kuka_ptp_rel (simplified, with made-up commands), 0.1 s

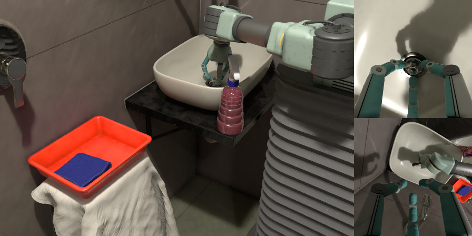R joints 123 19 -108 49 -111 133 70, 591 -201 1166, 0 0 -100, 0 100 0, 30, tips 0 -23 147, 20 12 147, -20 12 147. L joints 86 -12 -110 57 112 -81 166, 553 -123 772, 14 0 -99, -31 -95 -4, 39, tips 0 29 146, 23 -13 146, -23 -13 146. Torso joints 306. Camera -185 1056 1482, 52 -66 -54, -79 -61 -1

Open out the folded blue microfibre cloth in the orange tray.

R: GRIP(30.4)
L: PTP_REL {A1 1.78, A2 0.88, A3 0.47, A4 2.28, A5 1.15, A6 -0.99, A7 1.30}
L: GRIP(44.6)
L: SET_middle({middle_x 1.5, middle_y 1.0, middle_z 0.1})
